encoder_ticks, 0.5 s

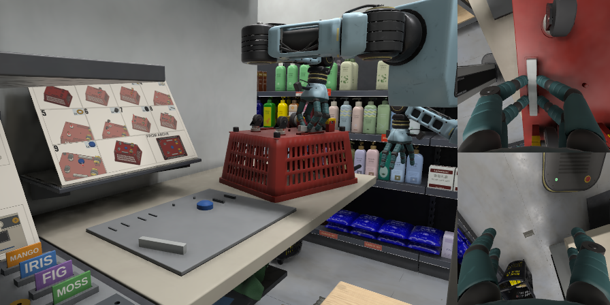R joints -12 15 7 126 18 -115 -86, 334 -302 46, 0 0 -100, 0 100 0, 112, tips 19 -66 131, 19 66 131, -19 66 131, -19 -66 131. L joints 90 36 -91 118 -92 99 82, 382 115 205, -1 17 -99, 100 1 -1, 10, tips 19 11 130, 19 -15 131, -19 -14 130, -19 12 129. Torso joints 741. Base. Camera -402 902 303, 84 -52 -17, -52 -85 0
1916,2221,2128,3480,2252,743,1066,112,19,-66,131,19,66,131,-19,66,131,-19,-66,131,3067,2459,1016,3385,1005,3173,2979,10,19,11,130,19,-15,131,-19,-14,130,-19,12,129,741,0,0,2048

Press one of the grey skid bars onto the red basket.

1916,2221,2128,3480,2252,743,1066,112,19,-66,131,19,66,131,-19,66,131,-19,-66,131,3067,2458,1015,3385,1004,3174,2980,26,19,21,131,19,-21,131,-19,-22,130,-19,21,130,741,0,0,2048
